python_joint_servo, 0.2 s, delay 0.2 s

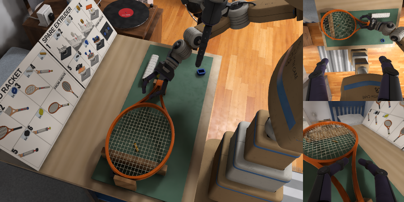R joints 65 11 -89 52 -18 12 152, 575 28 96, 40 77 -50, 89 -46 0, 24, tips 0 -21 146, 0 20 147. L joints 160 -12 -145 68 -46 85 -99, 388 97 487, 4 0 -100, 0 -100 0, 126, tips 0 75 146, 0 -74 147. Torso joints 549. Base. Camera 370 660 975, 17 -55 -82, -96 -29 0
right.servo_j([1.142, 0.185, -1.549, 0.901, -0.309, 0.201, 2.661])
right.gripper.move(0.024)
right.move_thumb(0.000, -0.021, 0.146)
right.move_index(0.000, 0.020, 0.147)
left.servo_j([2.794, -0.208, -2.537, 1.184, -0.795, 1.486, -1.734])
left.gripper.move(0.126)
left.move_thumb(0.000, 0.075, 0.146)
left.move_index(0.000, -0.074, 0.147)
torso.move(0.549)
base.move(0.000, 0.000, 0.000)

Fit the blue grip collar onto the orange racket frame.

right.servo_j([1.106, 0.142, -1.556, 0.811, -0.283, 0.229, 2.628])
